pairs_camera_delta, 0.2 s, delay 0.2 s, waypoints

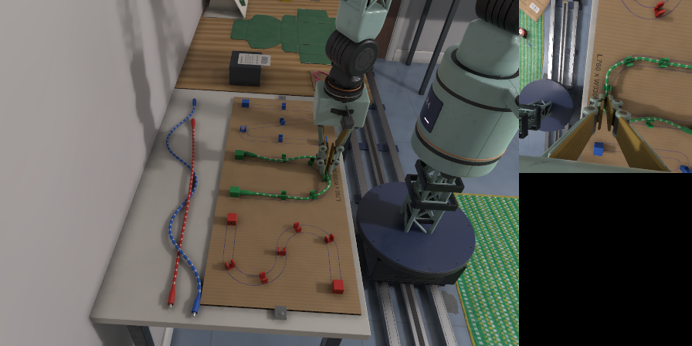R 184 -20 1085, -4 72 69, -100 -6 0, 6. Camera 757, 4 -72 -70

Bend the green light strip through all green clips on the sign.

position x=+0 y=+1 z=+2 rotation rx=-0.1 ry=-0.5 rz=-0.6 grip=-5
